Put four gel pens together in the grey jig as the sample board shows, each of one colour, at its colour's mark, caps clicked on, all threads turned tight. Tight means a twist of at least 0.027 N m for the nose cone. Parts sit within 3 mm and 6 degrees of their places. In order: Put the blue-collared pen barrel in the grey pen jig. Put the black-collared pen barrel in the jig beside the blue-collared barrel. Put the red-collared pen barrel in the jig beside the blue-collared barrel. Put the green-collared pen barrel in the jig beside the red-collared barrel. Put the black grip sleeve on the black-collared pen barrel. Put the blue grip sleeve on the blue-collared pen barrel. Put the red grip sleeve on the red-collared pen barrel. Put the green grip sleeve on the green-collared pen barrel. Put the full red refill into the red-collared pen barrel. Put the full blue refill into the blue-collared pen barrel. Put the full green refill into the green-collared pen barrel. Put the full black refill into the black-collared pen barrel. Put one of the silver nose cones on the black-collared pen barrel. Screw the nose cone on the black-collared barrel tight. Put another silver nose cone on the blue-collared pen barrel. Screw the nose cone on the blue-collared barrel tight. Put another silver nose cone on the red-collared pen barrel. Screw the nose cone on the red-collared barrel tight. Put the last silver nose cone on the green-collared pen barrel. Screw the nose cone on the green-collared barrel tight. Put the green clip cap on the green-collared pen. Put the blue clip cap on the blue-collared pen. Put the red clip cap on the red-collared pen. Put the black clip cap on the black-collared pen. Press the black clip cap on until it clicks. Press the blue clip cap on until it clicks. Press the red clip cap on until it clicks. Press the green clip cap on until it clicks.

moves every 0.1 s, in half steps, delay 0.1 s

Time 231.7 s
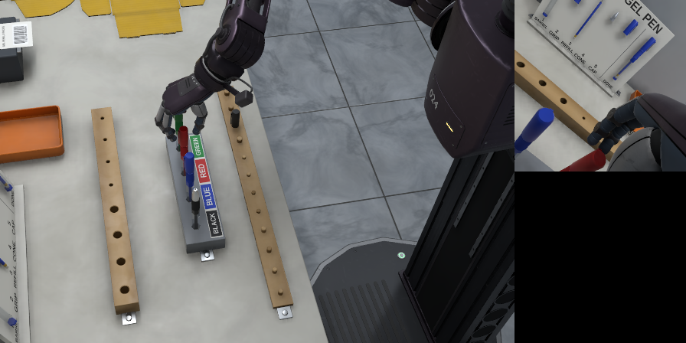C553 R481750456501600498402500480031t512517605i520561606m505560605r492535552l482533547e522689525

hold
Ri500499500r500500501l501500501
R502498499r500499501
hold
R502490499r500499501
R502478499
R508464509
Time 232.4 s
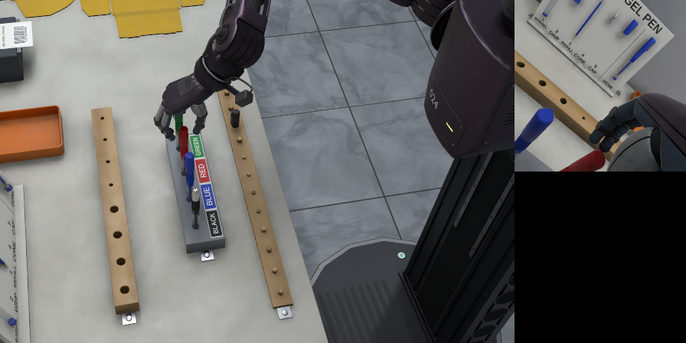C553 R481749456501600498402500480031t513517605i520561605m505561605r492534555l482533550e522688525

R519456524
R534460547
R551470572503500501500
R561494586
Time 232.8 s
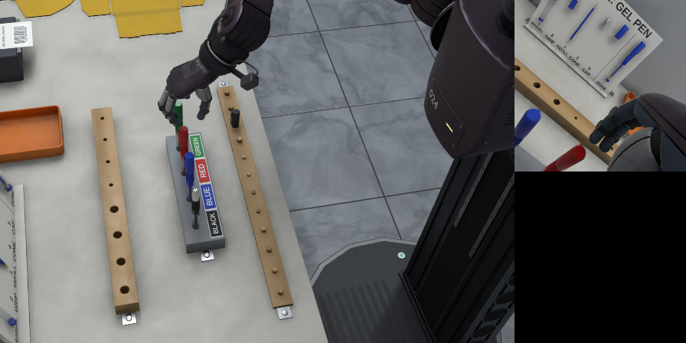C553 R483742460500600498402500480031t513517605i520561605m505561605r492534555l483533550e525686530

R563522588
R556554578
R548576567502500499500
R542590558
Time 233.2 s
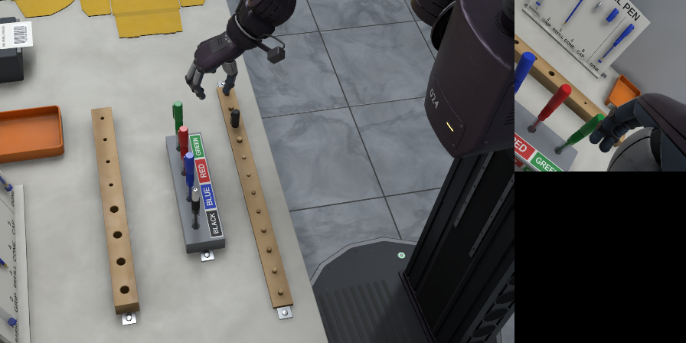C553 R495745476500600498402500480031t513517605i520561605m505562605r492534555l483533550e539690545

R537592555503500501500
R533588548
R528574537e523514513
R520558525
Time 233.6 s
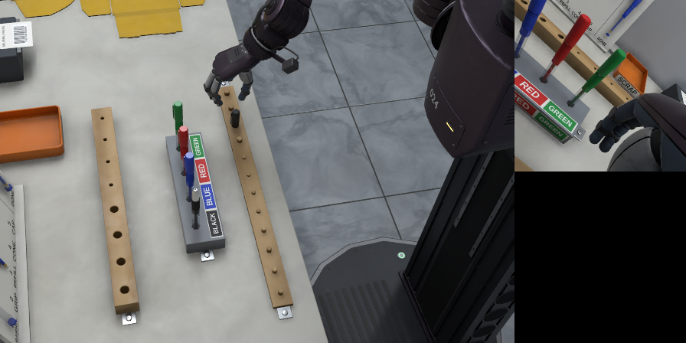C553 R502762488500600500402500480031t513517605i520561605m505562605r492534555l483533550e549697552

R512540514
R507526507
R504512502
hold
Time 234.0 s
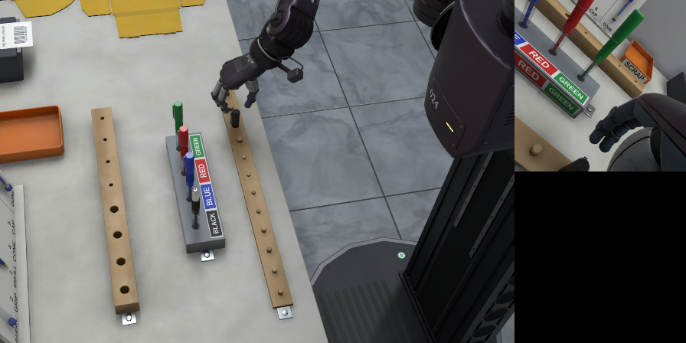C553 R505771491500600500402500480031t513517605i520561605m505562605r492534555l483533550e551698553

hold
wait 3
R498498497
hold
R498500497
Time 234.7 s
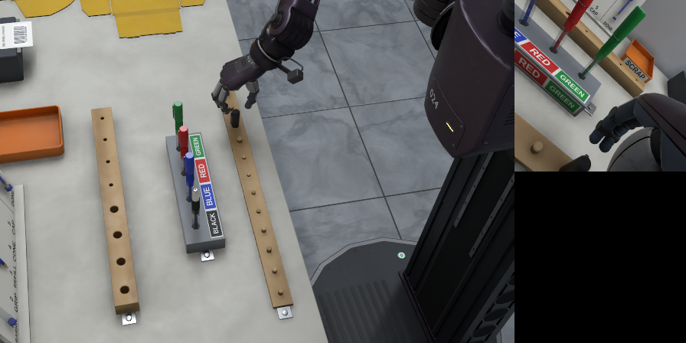C553 R505772492500600500402500480031t513517605i520561605m505562605r492534555l483533550e551698553

R499500498
hold
hold
R502512499t500507500i500495500m500495500
R502526499
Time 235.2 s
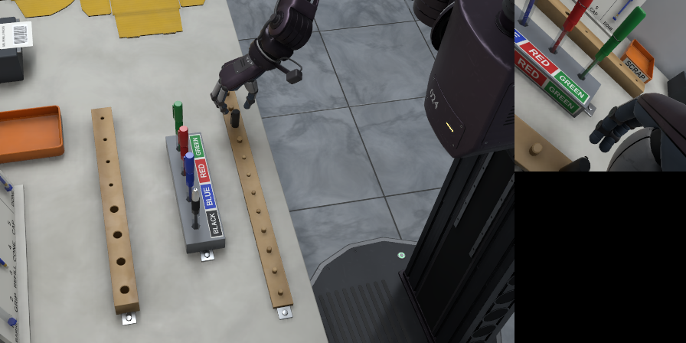C553 R504772491500600500402500480031t513517605i520561605m506562605r492534555l483533550e550698553

R502530499t500507500i500495500m500495500
R501524497t500506500i500495500m500495500
R501514497t500506500i500495500m500495500
Rt500506500i500495500m500495500
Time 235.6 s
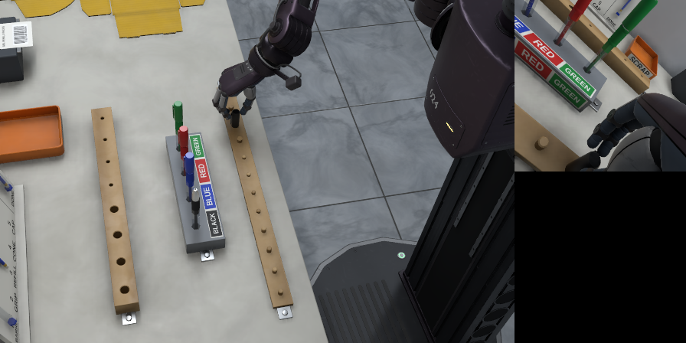C553 R504777492500600500402500480017t513525605i520555605m505555605r492534555l483533550e549699552

R502500499t500502500i500495500m500495500
Rt500501499i500494500m500494500
Rt500506498i500498499m500498499
Rt501510497r500500499l500500499
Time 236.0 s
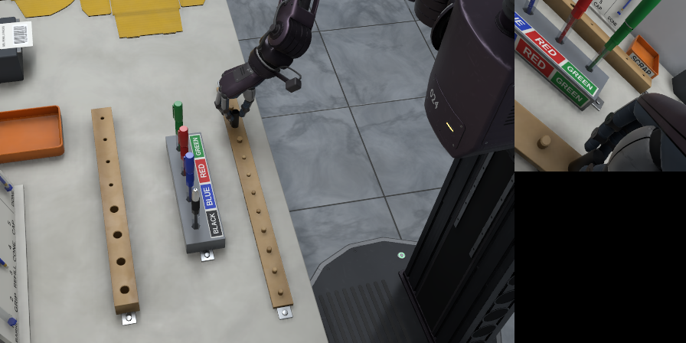C553 R504777491500600500402500480011t512527606i520550606m506550606r492534555l483533550e548700551

Rr500500498l500500498
Rt501508498i499498499r500500497
Rm499496498l500500498
R502492499
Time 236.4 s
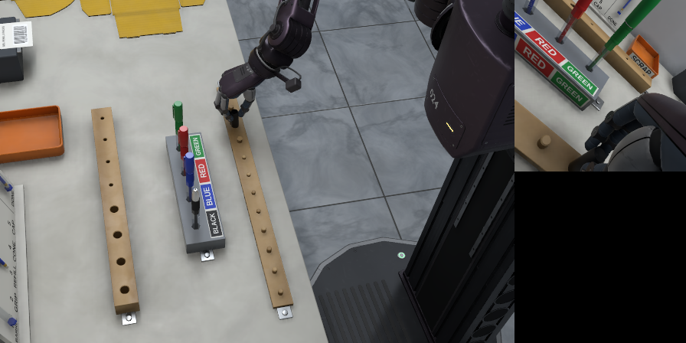C553 R504777491500600500402500480010t513530605i520551605m506552606r492534553l482533548e548700551

R501480497
R498462494i499496499m500497499r500501499l500501499
R497444485
R492430467
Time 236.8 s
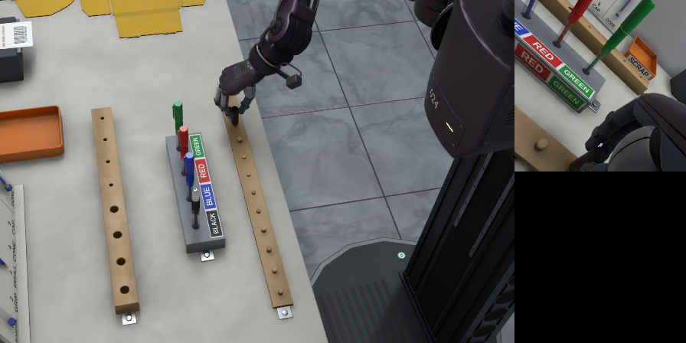C553 R504774491500600500402500480009t513529605i520551605m505551605r492534552l482533547e550699552

R487422441
R479418423
R477420414
R476422412e426458437
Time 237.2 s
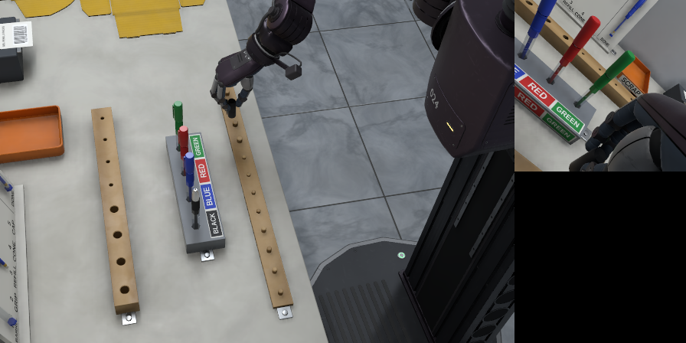C553 R502760482500600500402500480009t513529605i520551605m505552605r492534551l482534546e544695549

R477422409
R477428407
R476436400e434438410
R475444396e440422398
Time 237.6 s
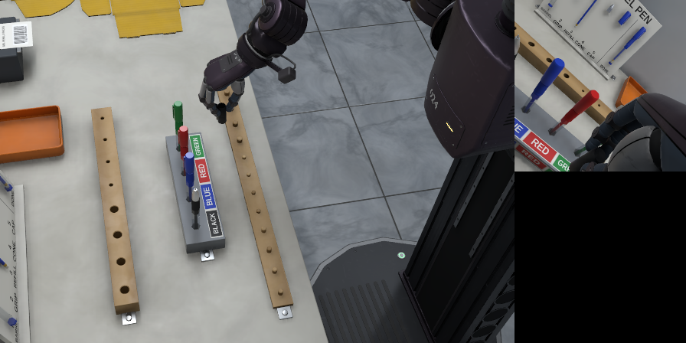C553 R497745465500600500402500480009t513529605i520551605m505552605r492534551l482534546e530687536

R474450394t500506499e452414390
R473464393e461430386
R473484393
R476504400
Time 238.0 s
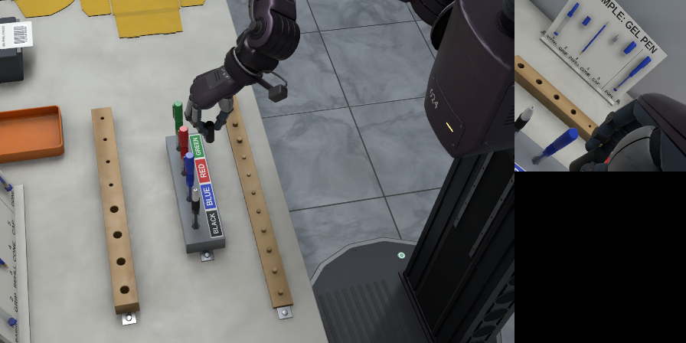C553 R492736445500600500402500480010t512529605i520551605m505551605r492534551l482534546e520672515

R480518417
R485524440
R491524462
R498520479
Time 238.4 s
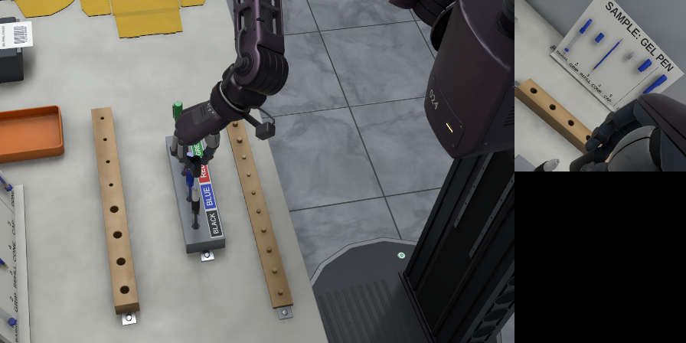C553 R487738429500600500402500480009t512529605i520551605m505551605r492534551l482534546e514673499

hold
R502502496
hold
hold
hold
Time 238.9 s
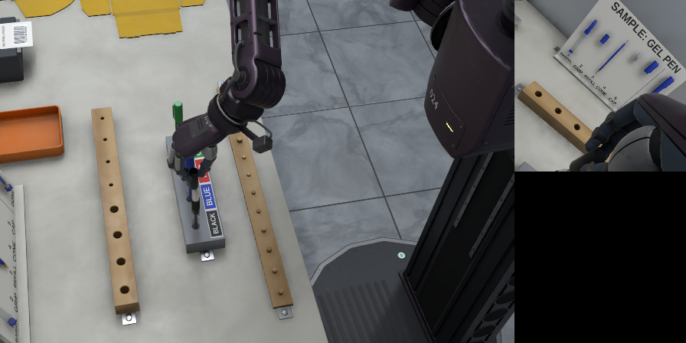C553 R487741426500600500402500480009t512529605i520551605m505551605r492534551l482534546e513675496

hold
R504498499
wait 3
R504504499
R506508498498500501500
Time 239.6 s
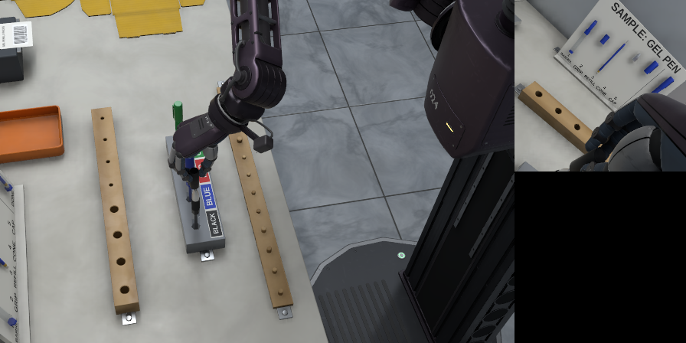C553 R487741426500600500402500480009t512529605i520551605m505551605r492534551l482534546e513675496

R506514498
R504516499e499504498
R503522501
R503526498
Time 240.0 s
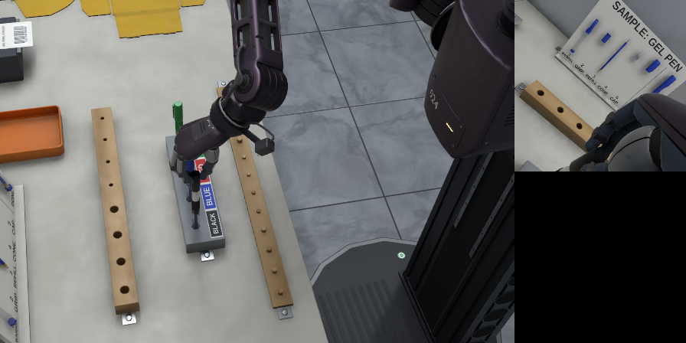C553 R487743426500600499402499480009t512529605i520551605m505551605r492534551l482534546e513676496

R503526498
R502524499
R502518499
R502512499
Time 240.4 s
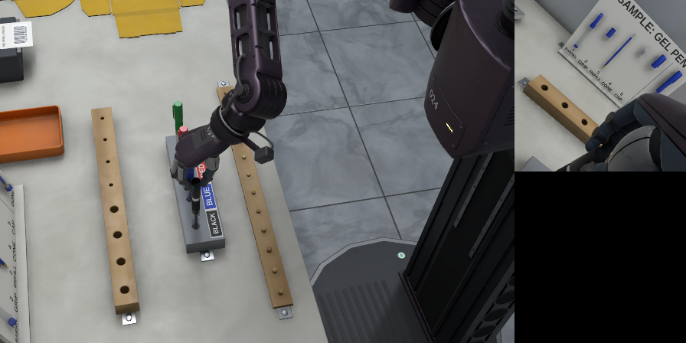C553 R487748426500600499402499480009t512529605i520551605m505551605r492534551l482534546e512679495

hold
hold
R502500499
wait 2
Rt500503499i500498499m500498499
Rt501500500i500500501m500499500
Rt500498500i500502500m500502500
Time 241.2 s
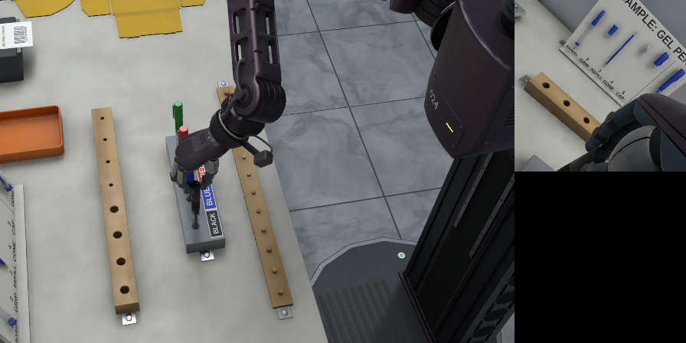C553 R487750426500600499402499480010t512529605i520551605m505551605r492534551l482534546e512680495

Rt500496500i500504500m500505500
Rt500488499i500511499m500511500r500500501l500500501
Rt500483499i500518500m500517500r500500502l500499502
Rt500487499i500514500r500499502
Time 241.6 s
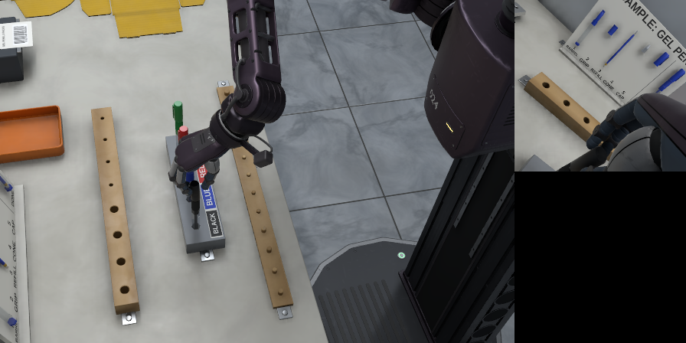C553 R487750426500600499402499480020t512523605i520556605m505557605r492534551l482534546e512680495

R503498498i500505500m500505500r500499502l500499502
Rr500500502
hold
R502498499l501500501
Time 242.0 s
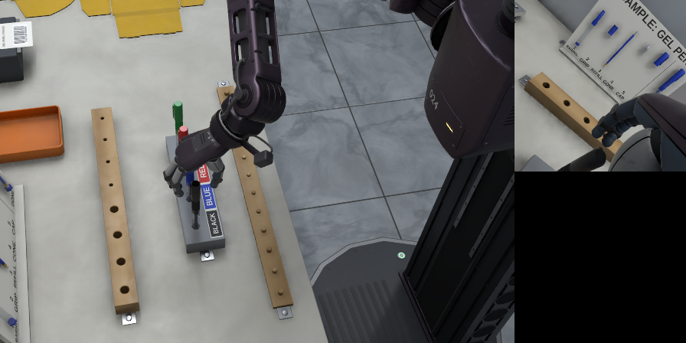C553 R487750426500600499402499480045t512511604i520568605m505568606r492534554l482532549e512680495

hold
R502492499r500500501
R502486499
R503476498
R503466498502500499500
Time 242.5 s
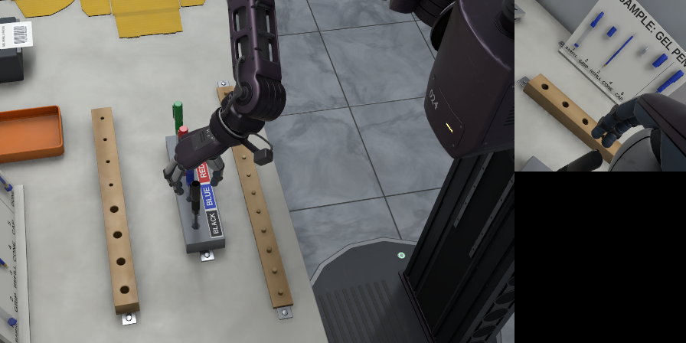C553 R487748426500600499402499480045t512510604i520568605m505568606r492534556l483532550e512679495

R503462498
R502468499
R502482499
R502492499
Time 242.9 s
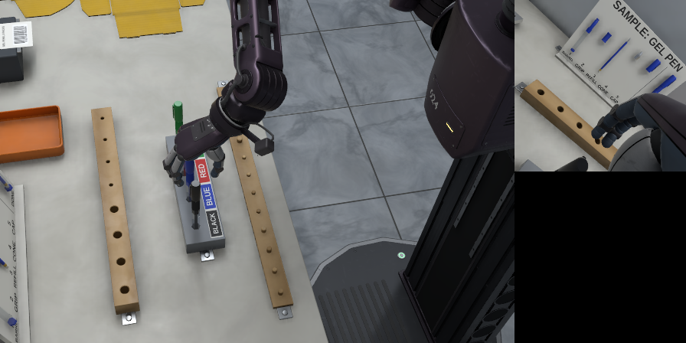C553 R487742426500600500402500480045t512510604i520568605m505568606r492534556l483532550e513676496

Re502490496
hold
hold
hold
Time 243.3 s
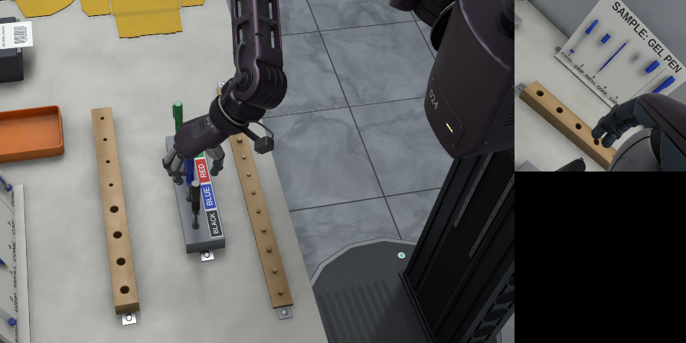C553 R487741426500600500402500480045t512510604i520568605m505568606r492534556l483532550e513674496

Rt501501500i500501500
Rt513507501i500509500m500504501r500500501
Rt536525494i501524495m500515501r499500514l500500504
Rt544544481i502540486m500536497r496522540l497507525
Rt530556467i502540479m499547487r493566538l489533537
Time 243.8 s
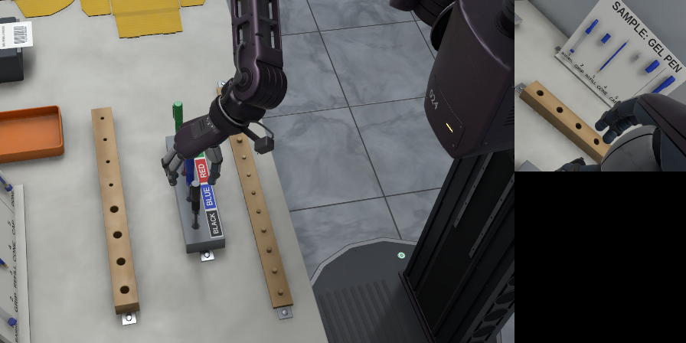C553 R487741426500600500402500480044t538525603i521585603m505578607r492533565l483532553e513674496

Rt503554462i501524485m499539483r494582512l483562521
Rt488535475i500510492m499520487r497563486l486559499
Rt489514491i500505495m499509492r501520490l494531490
Rt497499502i497494505m499499501r501503497l499509494
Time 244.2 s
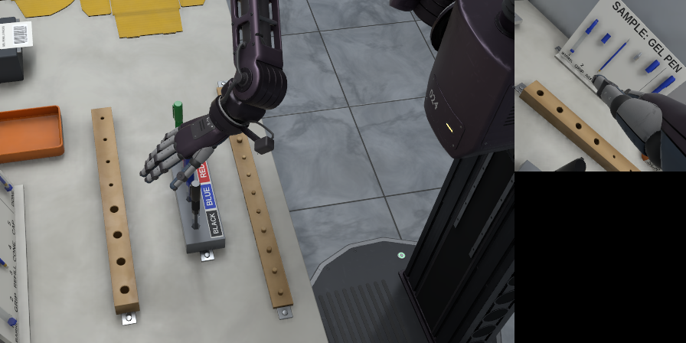C553 R487741426500600500402500480024t553584563i522618585m504623591r485616588l466593580e513674496

Rt496489509i492469520m499468515r501483509l500497502
Rt489477511i493443522m500427505r503442508l505471510
Rt479468506i496441511m502422473r505423479l513442495
Rt473465496i500456500m502450458r505442459l514445471
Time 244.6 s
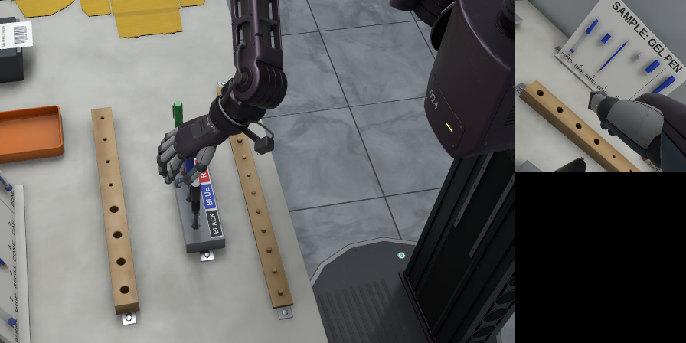C553 R487741426500600500402500480000t543569574i514574608m503568603r488574600l470577587e513674496

Ri500477497r502478462l504468465
Rt488485495r501497483l505493477
Rt496495498i500496499m500499496r500500494
R502500499499500503500t497497498i501496499l501501497
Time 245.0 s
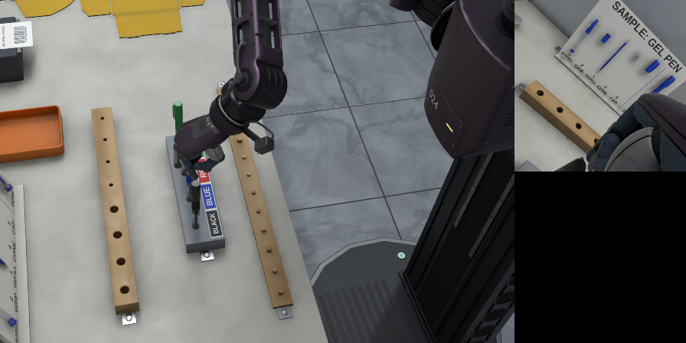C553 R487741426500600500402500480000t520539569i514542605m505537564r492534557l481532552e513674496

R504510502493500512500t498499499i500498500
R505520507486500519500l500500499
R505522507481498525500
R505516504480498524500
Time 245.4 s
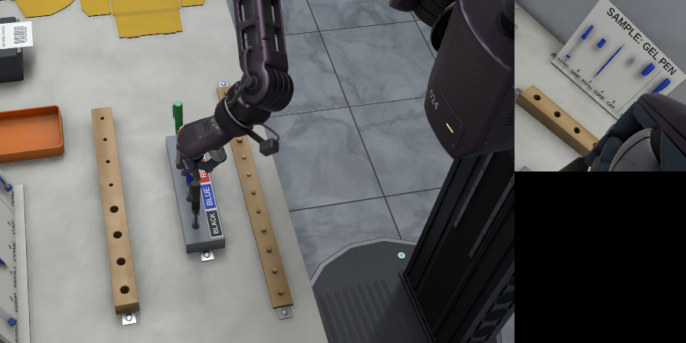C553 R487744427492599494402491480000t518537567i515539604m505536562r491534555l481533550e513676497

R506514501487498516500
R504516499
R503518498
R503522498500500500500
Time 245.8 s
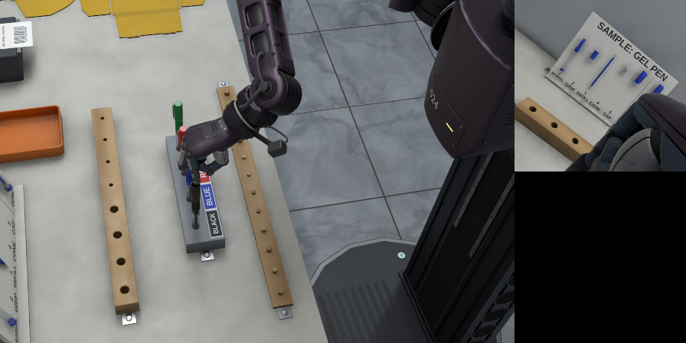C553 R487746427482597486404480480000t517537567i515539604m505536562r491534555l481532550e513682501

R502526499
R500530500i500502501
R500532500
R500534500i500502501
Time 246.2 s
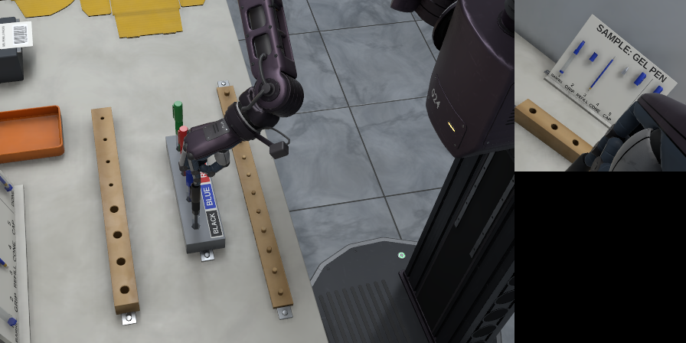C553 R488747427481597485404478480000t517537567i515539604m505536562r491534555l481532550e513683501

Ri499502501
hold
hold
R500510500i500502501e501494497
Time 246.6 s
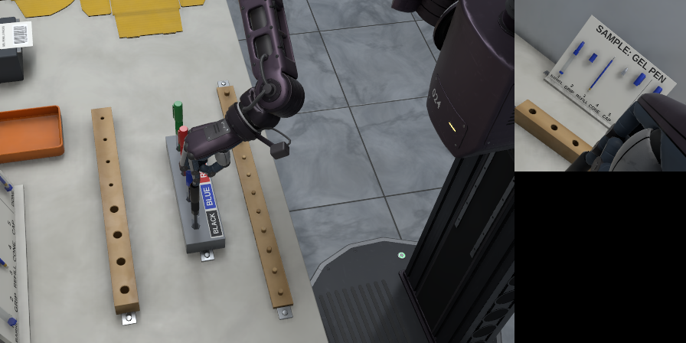C553 R488747427480597485405477480000t517537567i514541605m505536562r491534555l481532550e512684501

R499490506e505478507
R491482530i500501500
R487478559i500499499
R490486574i500498499
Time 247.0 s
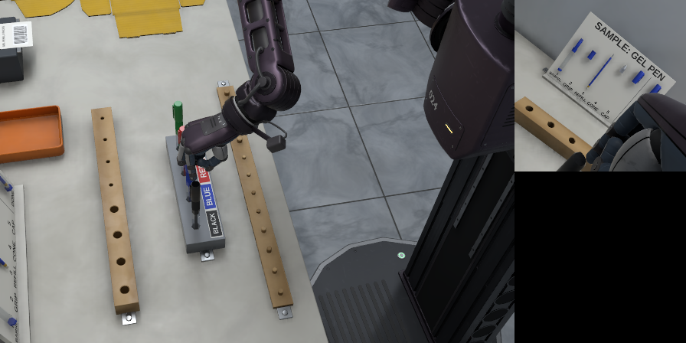C553 R486745431483597486404480480000t517537567i514542605m505536562r491534555l481532550e513681503

R492496566
R493506539e514502539
R496512515e505502511
R499516503
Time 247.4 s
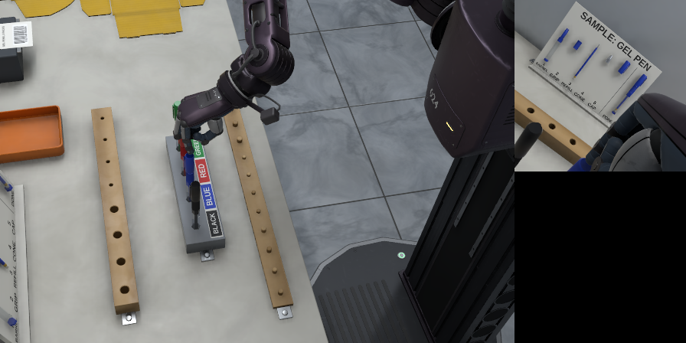C553 R485744442483597486404480480000t517537567i514541604m505536562r491534555l481532550e518681515

R502518499
R503518501
R503522501i499503501
R502526499
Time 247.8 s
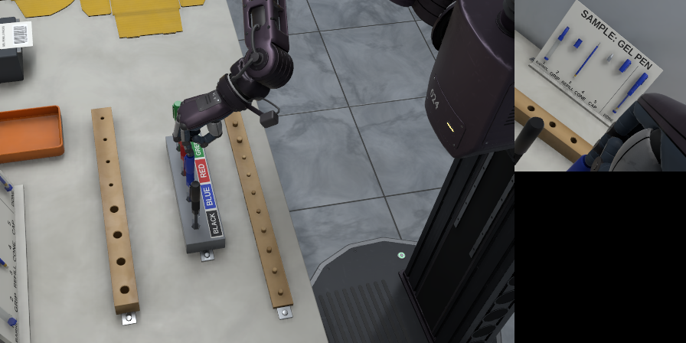C553 R485746442482597486404479480000t517537567i515540604m505536562r491534555l481532550e517682516

R502530499
R500532500
R500534500i500502501
hold
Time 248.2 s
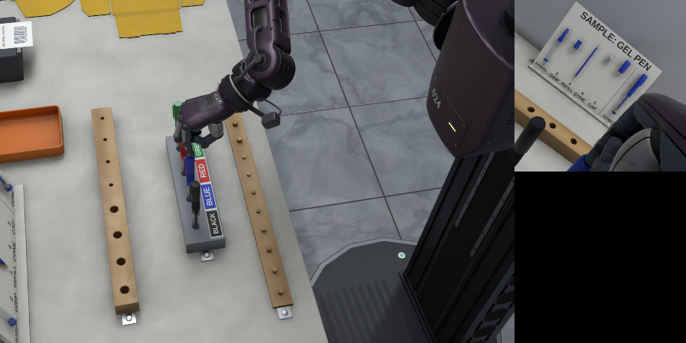C553 R485746442481597485405478480000t517537567i514540604m505536562r491534555l481532550e517683516

Ri500501501
Ri500499500
hold
hold
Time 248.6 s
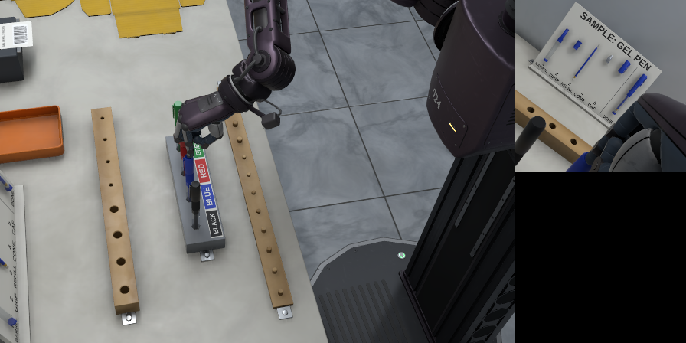C553 R485747442480597485405477480000t517537567i514541605m505536562r491534555l481532550e517683516

R501512502
R500490507
R491482533e519480531
R486478558
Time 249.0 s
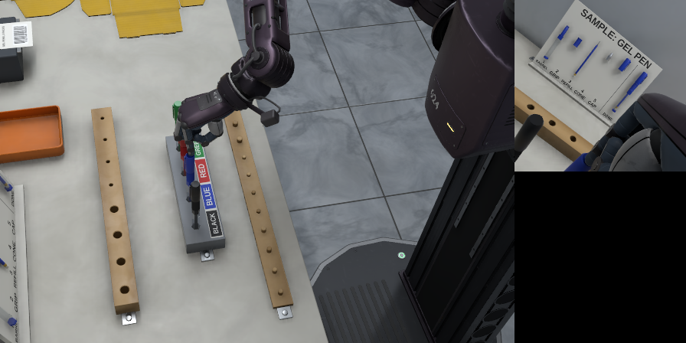C553 R484746443482597486404480480000t517537567i515540604m505536562r491534555l481532550e518683516

R488486571
R491496564i500501500
R493506539
R495512518
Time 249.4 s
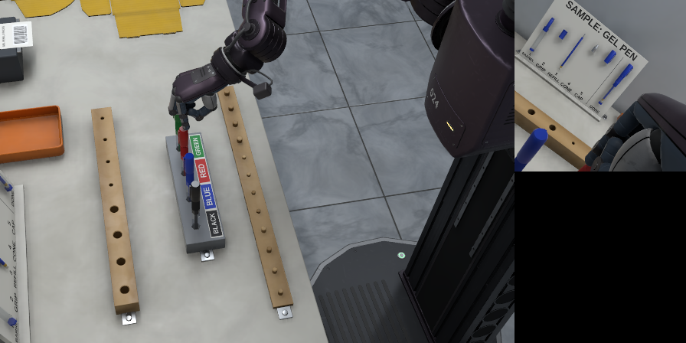C553 R482744456483597486404480480000t517537567i515539604m505536562r491534555l481532550e524681527

R499516503
R502518499
R503520498
R502522499i499503501
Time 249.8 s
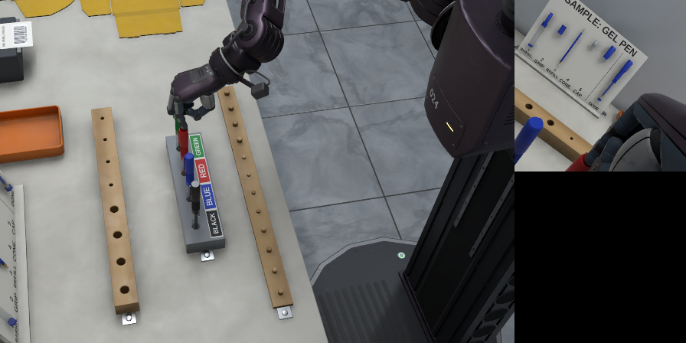C553 R481746457482597486404480480000t517537567i515540604m505536562r491534555l481532550e525683529

R502526499
R500530500i499503501
R500534500
R498534501
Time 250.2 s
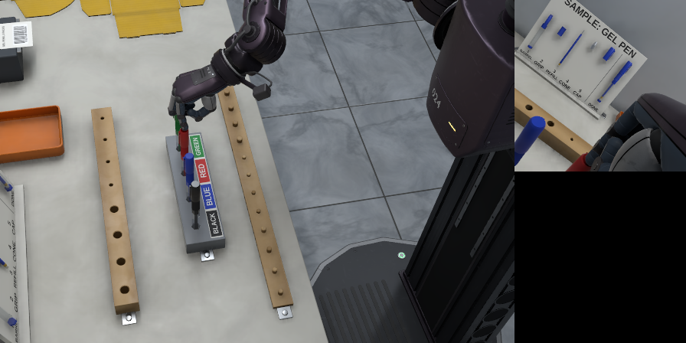C553 R482746456481597485405478480000t517537567i514540604m505536562r491534555l481532550e525684529

R500534500
hold
hold
R500512500e497492492
R499492506e506484505
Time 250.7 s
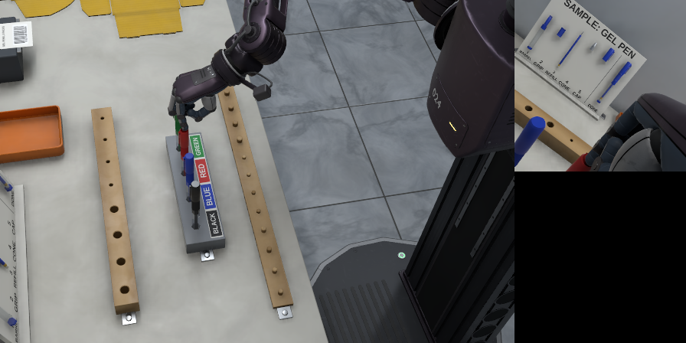C553 R482746456480597485405478480000t517537567i515540604m505536562r491534555l481532550e525684529

R491482530e525498534
R487478559
R488486574i500498500
R491496564
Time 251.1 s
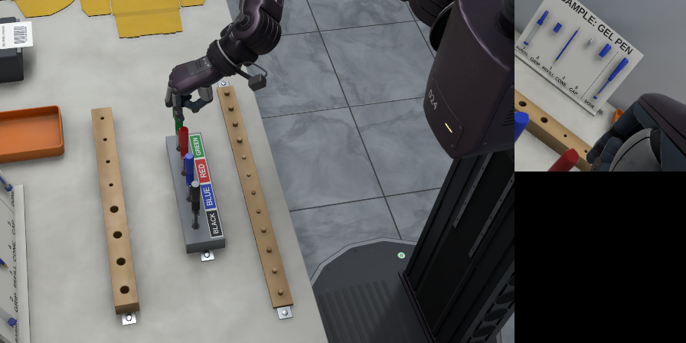C553 R480744462483598486404480480000t517537567i514542605m505536562r491534555l481532550e529684535

R493506539i500498499
R496512515i500499500
R499516503
R502520499i500499500
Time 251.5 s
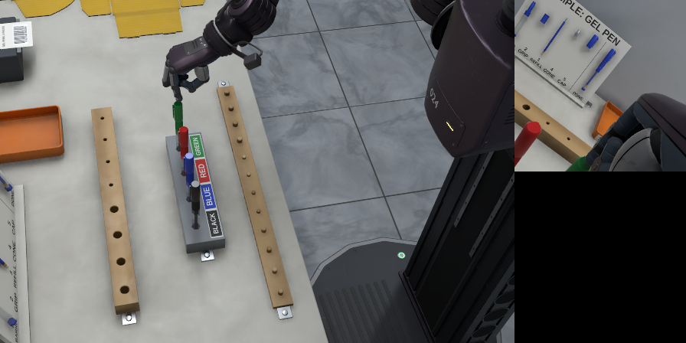C553 R478745471483597486404480480000t517537567i514540604m505536562r491534555l481532550e535685541

R502518499i500499500
R502522499
R502526499
R500530500i500501500
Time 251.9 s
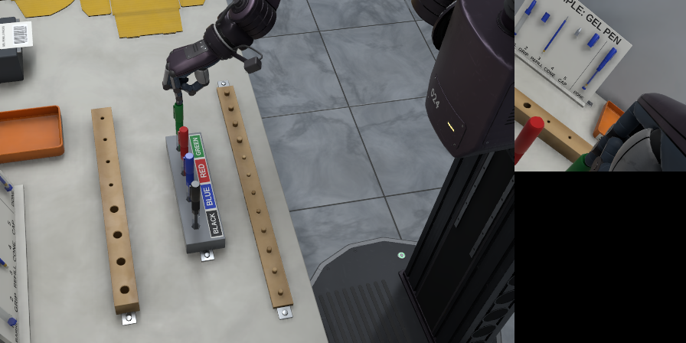C553 R478746471482597486404479480000t517537567i515539604m505536562r491534555l481532550e535687541

R500530500i500502501
R500532500
R500534500
Ri499502501
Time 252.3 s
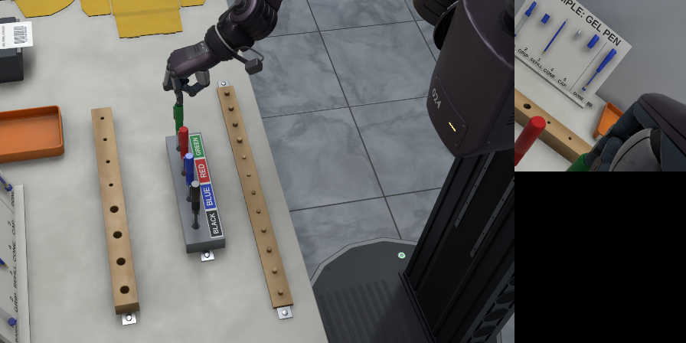C553 R479747471480597485405478480000t517537567i515540605m505536562r491534555l481532550e535687541

R498534501
hold
Ri500499500
Ri500498499
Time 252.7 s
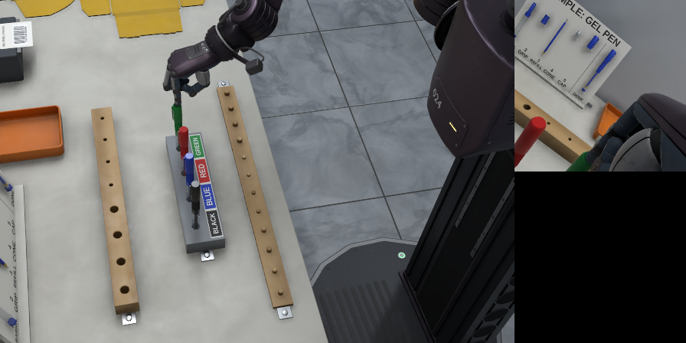C553 R479746471480597485405477480000t517537567i514543605m505536562r491534555l481532550e535687541

R499526503
R501514502i500498499
R500492500i500499500
R500468500
